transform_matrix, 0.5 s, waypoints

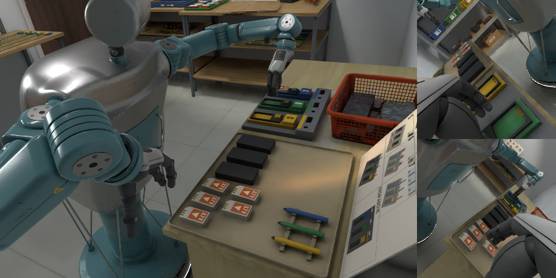R 449 -311 951, 0 -1 -100, -11 99 -1, 96, tips 15 -12 123, 21 106 124, 4 106 125. L 462 437 831, 0 1 -100, 4 100 1, 47, tips 15 -16 124, 21 -77 126, 4 -78 126. Base. Camera 734 -608 1317, -40 74 -54, 90 42 -9
right matrix: -0.994 -0.107 -0.005 0.449 -0.107 0.994 -0.006 -0.311 0.006 -0.005 -1.000 0.951; gripper: 0.096; thumb: 0.015 -0.012 0.123; index: 0.021 0.106 0.124; middle: 0.004 0.106 0.125
left matrix: -0.999 0.039 0.001 0.462 0.039 0.999 0.010 0.437 -0.001 0.010 -1.000 0.831; gripper: 0.047; thumb: 0.015 -0.016 0.124; index: 0.021 -0.077 0.126; middle: 0.004 -0.078 0.126
base: 0.000 0.000 0.000

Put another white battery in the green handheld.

right matrix: -0.994 -0.107 -0.005 0.449 -0.107 0.994 -0.005 -0.311 0.005 -0.005 -1.000 0.951
left matrix: -0.999 0.032 0.005 0.482 0.032 0.999 0.002 0.237 -0.005 0.002 -1.000 0.827; thumb: 0.015 -0.016 0.125; index: 0.021 -0.078 0.126
